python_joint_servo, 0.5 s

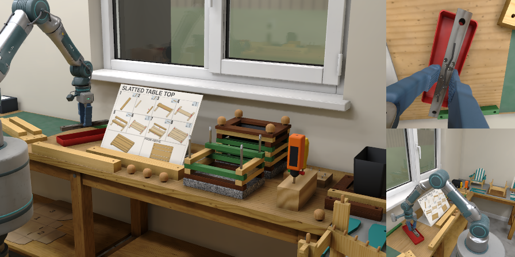R joints 14 40 99 0 41 28, 585 -137 75, 0 0 -100, 67 74 0, 22. Torso joints 133. Base. Camera -1425 -1073 647, 94 20 -27, 21 -98 0
arm.servo_j([0.241, 0.706, 1.721, 0.000, 0.713, 0.492])
arm.gripper.move(0.022)
torso.move(0.133)
base.move(0.000, 0.000, 0.000)

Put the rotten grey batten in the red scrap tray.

arm.servo_j([0.239, 0.744, 1.703, 0.001, 0.695, 0.494])
arm.gripper.move(0.012)
